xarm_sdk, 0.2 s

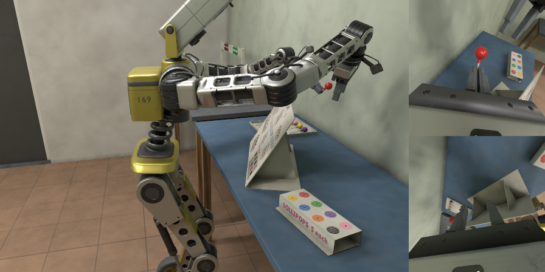R 570 -143 332, 2 40 -92, -62 -71 -32, 42. L 566 12 305, 47 -71 -52, -85 -53 -5, 2. Base. Camera 98 -1196 610, 3 93 -36, 100 -4 -2
right.set_servo_cartesian([570.4, -143.2, 332.0, -160.6, 13.8, -36.4])
right.set_gripper_position(328)
left.set_servo_cartesian([565.9, 12.0, 304.7, -174.5, -58.3, -62.9])
left.set_gripper_position(17)
base.move(0.0, 0.0, 0.0)

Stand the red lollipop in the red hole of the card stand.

right.set_servo_cartesian([582.0, -121.7, 344.8, -159.8, 16.8, -38.7])
left.set_servo_cartesian([557.5, -36.2, 299.4, -171.9, -60.0, -67.7])
left.set_gripper_position(0)
base.move(-0.1, 0.0, 0.0)
